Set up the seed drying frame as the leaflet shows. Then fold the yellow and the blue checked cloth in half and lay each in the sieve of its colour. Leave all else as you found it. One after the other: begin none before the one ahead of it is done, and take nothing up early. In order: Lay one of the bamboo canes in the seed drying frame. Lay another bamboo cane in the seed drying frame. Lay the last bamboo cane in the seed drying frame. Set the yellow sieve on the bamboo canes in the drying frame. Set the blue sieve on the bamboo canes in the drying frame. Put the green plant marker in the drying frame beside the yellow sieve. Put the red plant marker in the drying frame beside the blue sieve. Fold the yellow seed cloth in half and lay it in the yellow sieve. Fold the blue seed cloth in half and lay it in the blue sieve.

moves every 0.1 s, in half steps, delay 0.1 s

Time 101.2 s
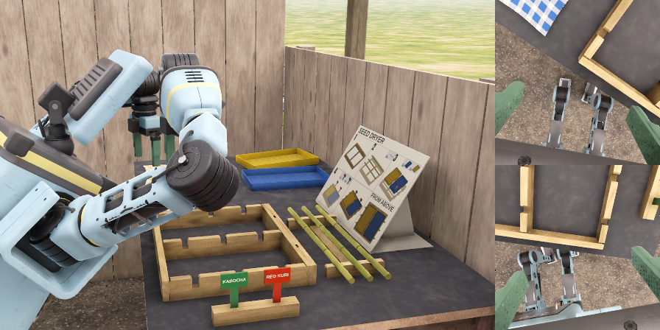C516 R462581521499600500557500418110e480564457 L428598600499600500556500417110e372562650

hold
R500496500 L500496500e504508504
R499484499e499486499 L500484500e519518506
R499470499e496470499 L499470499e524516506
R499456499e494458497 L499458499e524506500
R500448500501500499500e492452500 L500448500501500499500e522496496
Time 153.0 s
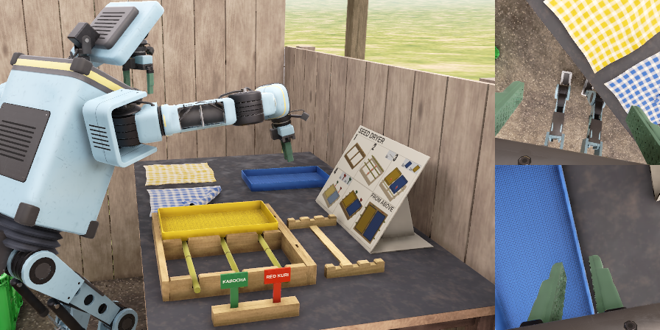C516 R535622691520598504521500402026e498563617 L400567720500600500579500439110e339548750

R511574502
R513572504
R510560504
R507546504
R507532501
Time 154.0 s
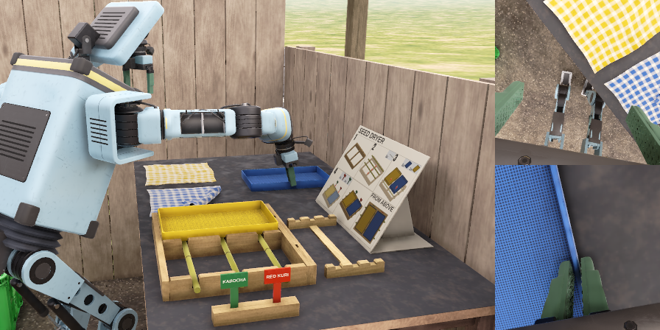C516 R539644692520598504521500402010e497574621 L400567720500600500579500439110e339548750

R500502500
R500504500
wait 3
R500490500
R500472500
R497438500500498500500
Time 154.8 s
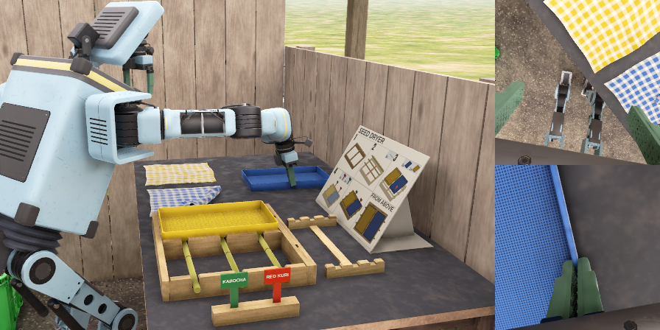C516 R539644692520598504521500402003e497574621 L400567720500600500579500439110e339548750

R491414495500496500500e505456480
R471412482500486500500e509450457
R447428466500476500500e512458427
R433456455500468500500e513474417
R425482451501464501500
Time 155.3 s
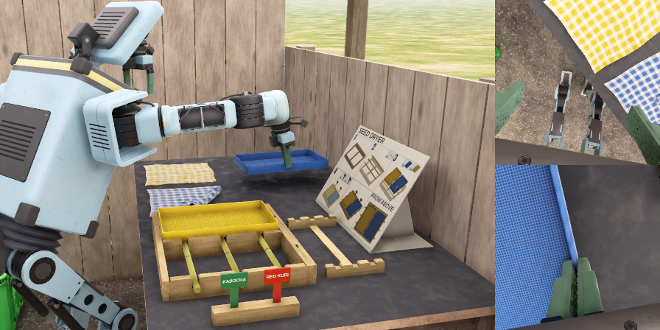C516 R535627690520598505528499404003e499564612 L400567720500600500579500439110e339548750

R421498450500462503500
R421500450499462501500
R421502447499462501500
R420502449499462501500
R425504451501464501500
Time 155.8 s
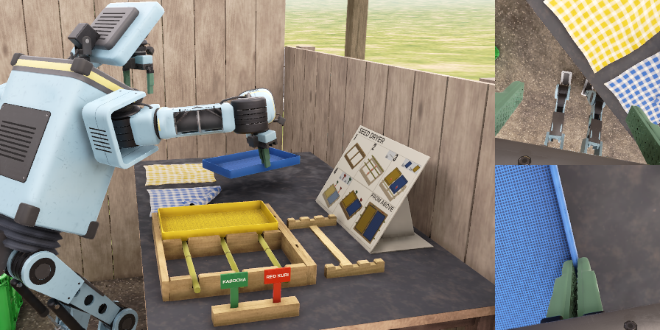C516 R512623675517598512561499421003e500563591 L400567720500600500579500439110e339548750

R431504457501468501500e490502448
R449502467499476501500
R466500480499484501500
R484502491
hold
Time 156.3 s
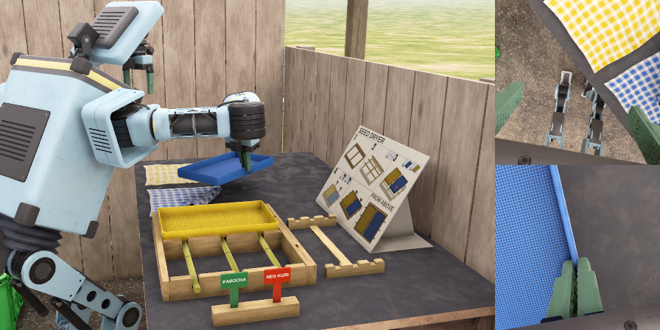C516 R497623665513598516579499439003e499564580 L400567720500600500579500439110e339548750

hold
hold
B498497494
B495492482
B491487469
B488482457
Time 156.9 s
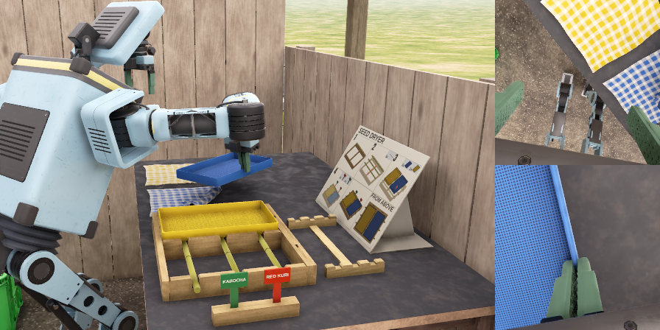C516 R497623661513598516578499438003e498564575 L403567718500600500578500438110e342548749

R501500496 B484477447
B482474438
B479471431
B477469425
B476468422
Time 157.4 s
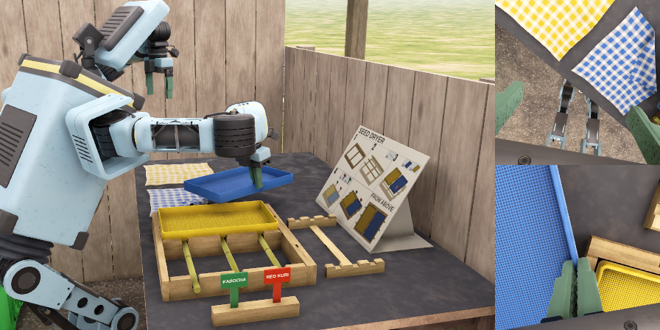C516 R507624616516598513564500423003e490565533 L426567692500600500564500423110e372547735

B477468422
B477469424
B478471428
B480473433
B483475441
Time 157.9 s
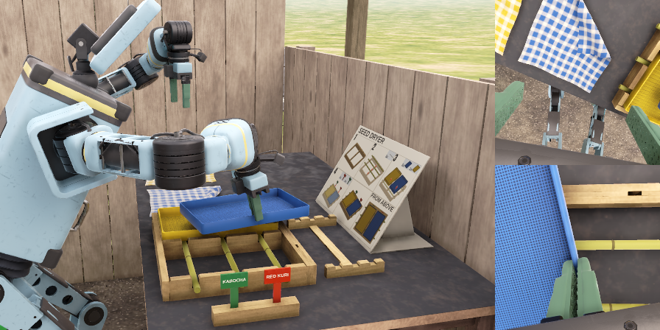C516 R504624553519598508540500408003e464565478 L447567649499600500539500408110e408547705

B486479451
B489484462
B493489474
B496495487
hold
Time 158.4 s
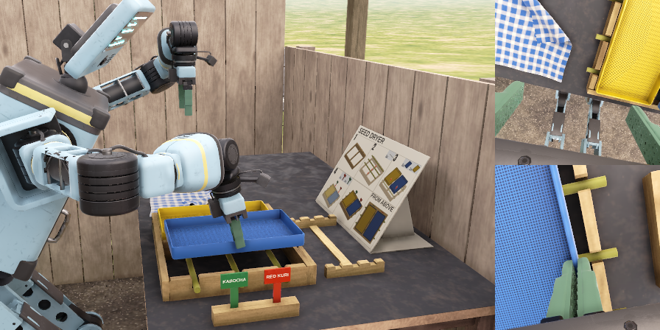C516 R494624519520598505525500403003e441565450 L454567622500600500524500403110e425547683

hold
hold
hold
hold
hold
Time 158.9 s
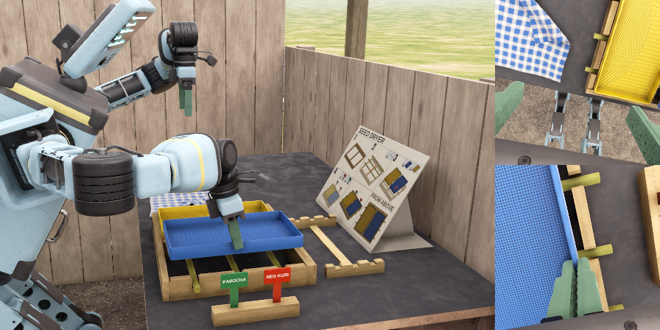C516 R493624517520598504523500403003e440565450 L454567620500600500523500403110e425547683

hold
R500510500504500498500
R501520499508500500500
R501530499511502499500
R501534499513502498500
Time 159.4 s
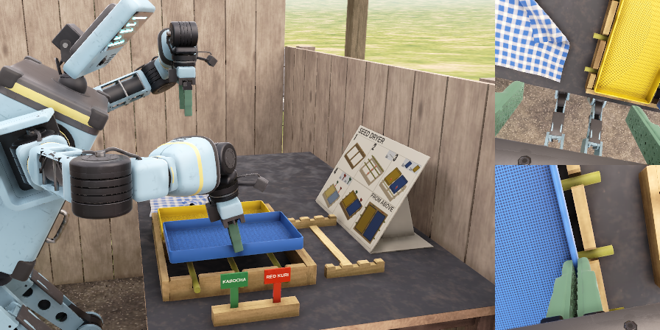C516 R493626516521598507523502403003e439566449 L454567620500600500523500403110e425547683

R501532499510500498500
R500522497
R495512493
R492506488
R494504489497500500500
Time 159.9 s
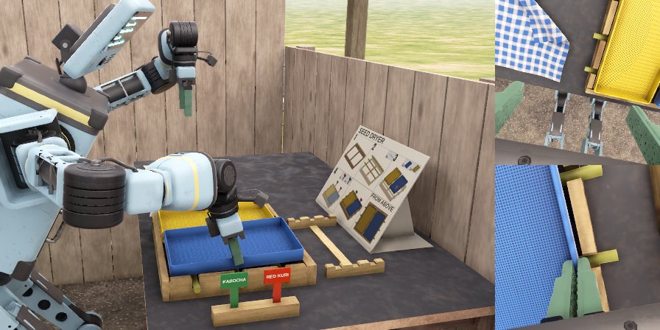C516 R493633516522597513522508403003e437569446 L454567620500600500523500403110e425547683

R495506493493500502500
R497510497490500505500
R499512499490500505500
R499510499
R499506499497500500520
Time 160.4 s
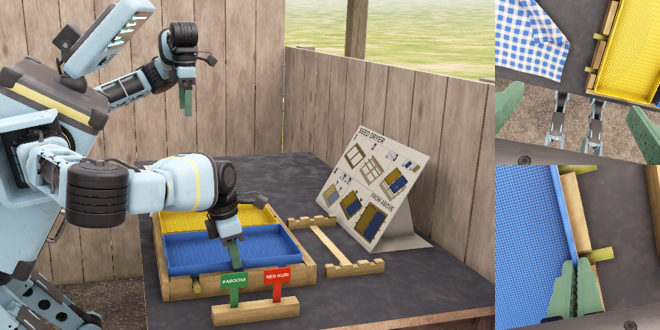C516 R492634515520598508522503403003e438569448 L454567620500600500523500403110e425547683

hold
hold
hold
hold
hold
R500484500 L496500513500504500500e487492515
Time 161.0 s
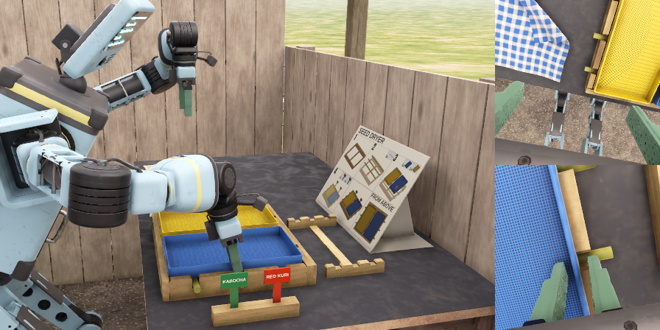C516 R492635514520598507522502403023e439569448 L454567620500600500523500403110e425547683

R500466497 L493500531500508500500e469482531
R499440483499500504500 L485500562500512500500e447476552
R498426463498500509500 L479500583500518500500e425474567
R498430434495500512500 L476498595500522500500e413472569
R493452407492500517503 L476500592500520500500e417480559
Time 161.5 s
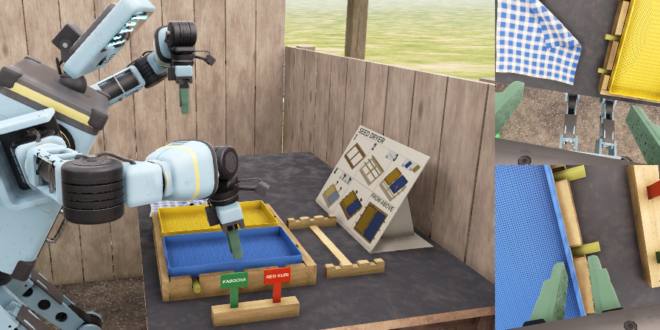C516 R492624510517598506522502403023e436566446 L451567632500600500514500401110e415543693

R495466395493500520500 L482498567500514500500e440494543
R497476402493500520500 L489500542500510500500e467504524
R498484425494500516500 L497502519
R499488453496500510500 L499500507
R499494477
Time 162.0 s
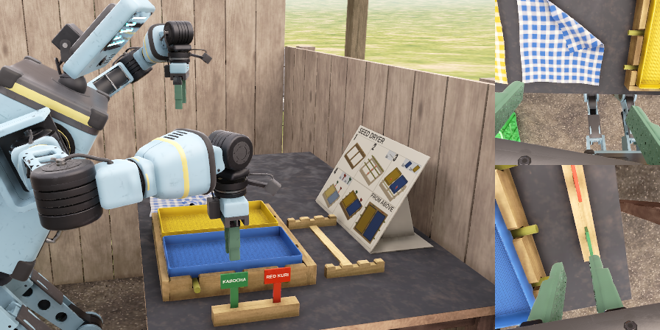C516 R491614487502600501523500403026e428566441 L447567648500600499501499400110e401541703

hold
hold
hold
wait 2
R500502503
hold
